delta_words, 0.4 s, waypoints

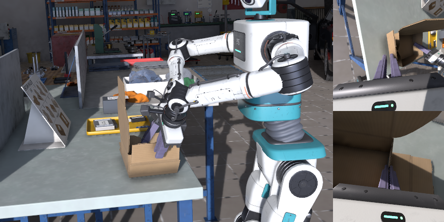R -117 526 1687, -56 82 -11, -20 0 98, 2. L -39 441 1353, -26 76 59, -15 -64 75, 12. Base. Camera 1355, -1 22 97, 100 4 0

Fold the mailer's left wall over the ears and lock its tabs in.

R right 0 tipaway 0 close 2 L left 11 up 8 away 58 tipaway 0 open 34 B500500500
